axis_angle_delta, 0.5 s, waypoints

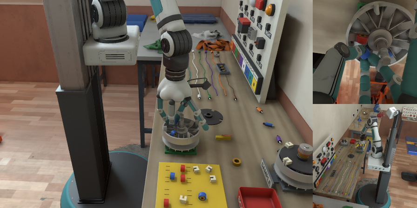R 297 -376 86, 0 0 -100, -75 -66 0, 11, tips 0 -14 147, 104 -34 137, 8 11 147, -7 10 147, -102 -33 138. Base. Camera 235 -1089 565, 1 86 -51, 100 -1 0

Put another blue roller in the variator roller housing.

position: 0.1 -0.1 -0.9; rotation: -0.70 -0.71 -0.04 0.5; gripper: 0.0; thumb: 0.0 0.5 -0.2; index: 0.0 0.0 0.0; middle: -0.1 -0.2 -0.2; ring: 0.2 -0.4 -0.2; little: 0.0 0.0 0.0
